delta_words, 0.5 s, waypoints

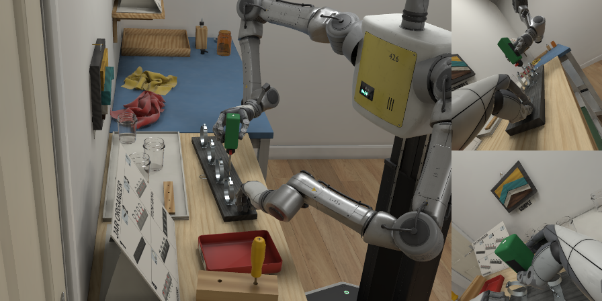R 63 783 1635, -3 32 -95, -100 0 4, 36, tips 14 23 134, 25 75 135, 7 76 136, -11 76 131. L 122 935 1453, -23 88 41, 42 47 -78, 0, tips 19 -54 132, 24 -62 136, 6 -49 131, -11 -55 131. Camera 968, 3 46 89, 100 -6 0

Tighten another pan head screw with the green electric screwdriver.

R left 1 down 3 tipaway 0 close 14t504530491i499484496m499489496r499496499 L right 1 down 5 tipaway 0 open 1t502479489i498519492m500503499
